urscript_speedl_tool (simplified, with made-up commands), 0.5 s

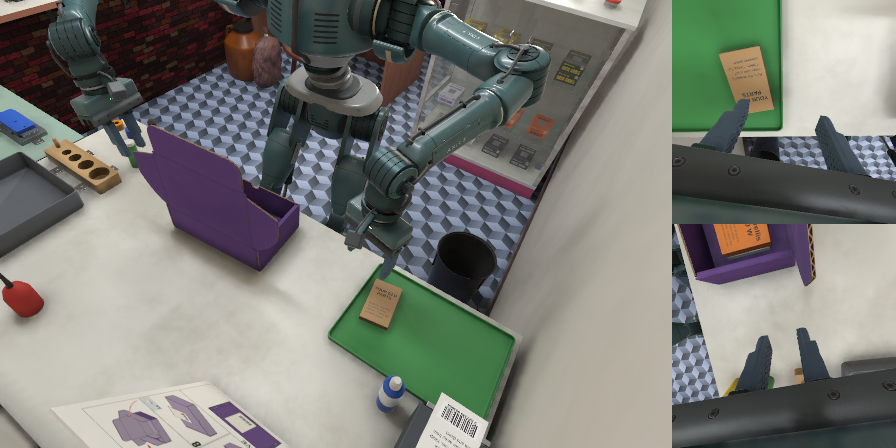R -380 538 668, 21 97 -13, -48 -1 -88, 29. L 108 590 448, -2 100 0, -68 -1 73, 73. Base. Camera 1495, 6 74 67, 100 -8 0

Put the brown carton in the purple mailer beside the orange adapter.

right: speedl(in_tool([0.000, 0.000, 0.000, 0.00, 0.00, 0.00]), a=5)
right: rq_move(189)
left: speedl(in_tool([0.007, -0.093, 0.038, 0.01, 0.00, -0.70]), a=5)
left: rq_move(86)
set_base([0.000, 0.000, 0.000])
